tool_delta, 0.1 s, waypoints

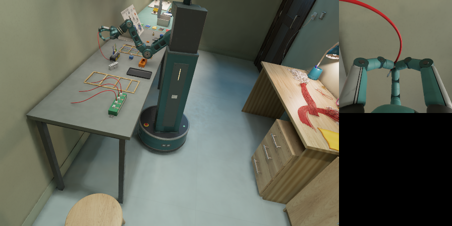R -460 591 1623, -100 9 -4, -10 -89 44, 5, tips 0 -13 135, 7 4 136, -10 6 136. Base. Camera 1620, 10 62 78, 99 -16 0

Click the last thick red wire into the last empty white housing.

R490500499502486528495t500502499i496496496m502500499
